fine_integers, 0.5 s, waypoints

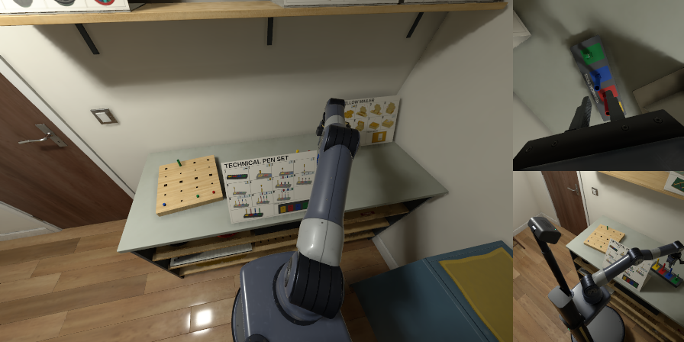R 654 -318 987, 1 -1 -100, -98 18 -1, 30. Base. Head -9 49. Camera 19 139 1598, 64 -11 -76, -16 -99 0
65407,-31750,98732,20029,-24137,222,2968,0,0,0,-1643,8608

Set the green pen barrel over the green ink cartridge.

68616,-15560,100782,23891,-18967,1625,2968,3,-26,-1,-1635,8606
